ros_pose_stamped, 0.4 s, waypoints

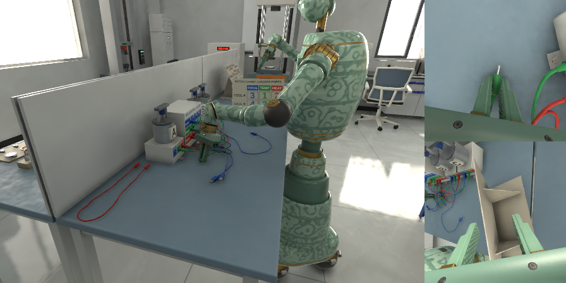R 353 -458 314, 35 55 -75, 26 -83 -49, 50. L 465 413 14, 14 24 -96, 87 -50 1, 11. Base. Camera 148 1288 499, 27 -87 -40, -95 -30 1
right_pose: {position: {x: 0.3525, y: -0.4585, z: 0.3137}, orientation: {x: -0.934, y: -0.074, z: -0.211, w: 0.280}}
right_gripper: {position: 0.0502}
left_pose: {position: {x: 0.4646, y: 0.4132, z: 0.0144}, orientation: {x: -0.857, y: -0.496, z: -0.123, w: 0.067}}
left_gripper: {position: 0.0115}
base: {forward: 0.0000, left: 0.0000, turn_left: 0.000}

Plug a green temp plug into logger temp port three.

right_pose: {position: {x: 0.3528, y: -0.4586, z: 0.3135}, orientation: {x: -0.934, y: -0.074, z: -0.211, w: 0.280}}
left_pose: {position: {x: 0.4465, y: 0.3916, z: 0.0830}, orientation: {x: -0.890, y: -0.430, z: -0.142, w: 0.062}}
left_gripper: {position: 0.0000}
base: {forward: 0.0002, left: 0.0000, turn_left: 0.000}
